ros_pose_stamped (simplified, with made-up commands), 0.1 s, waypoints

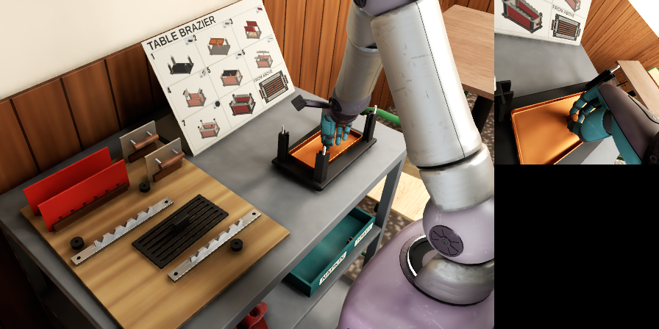R 464 -241 44, 1 0 -100, 67 -74 0, 5, tips 16 36 124, 22 59 125, 4 52 125, -12 51 122, -27 53 109. Base. Camera -28 526 738, 54 -53 -65, -71 -71 0
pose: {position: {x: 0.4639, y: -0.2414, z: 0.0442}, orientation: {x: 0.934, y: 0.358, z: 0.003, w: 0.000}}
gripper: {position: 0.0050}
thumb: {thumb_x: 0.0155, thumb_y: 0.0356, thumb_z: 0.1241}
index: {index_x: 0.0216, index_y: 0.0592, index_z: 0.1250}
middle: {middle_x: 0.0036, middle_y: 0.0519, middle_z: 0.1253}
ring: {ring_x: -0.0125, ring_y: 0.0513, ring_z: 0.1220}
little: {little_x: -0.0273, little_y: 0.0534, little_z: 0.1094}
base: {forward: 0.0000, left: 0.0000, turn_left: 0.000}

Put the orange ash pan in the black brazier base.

pose: {position: {x: 0.4633, y: -0.2398, z: 0.0447}, orientation: {x: 0.935, y: 0.354, z: -0.002, w: -0.001}}
gripper: {position: 0.0000}
thumb: {thumb_x: 0.0199, thumb_y: 0.0547, thumb_z: 0.1170}
index: {index_x: 0.0202, index_y: 0.0422, index_z: 0.1174}
middle: {middle_x: 0.0039, middle_y: 0.0488, middle_z: 0.1240}
ring: {ring_x: -0.0125, ring_y: 0.0522, ring_z: 0.1220}
little: {little_x: -0.0271, little_y: 0.0544, little_z: 0.1094}
base: {forward: -0.0006, left: -0.0004, turn_left: 0.000}
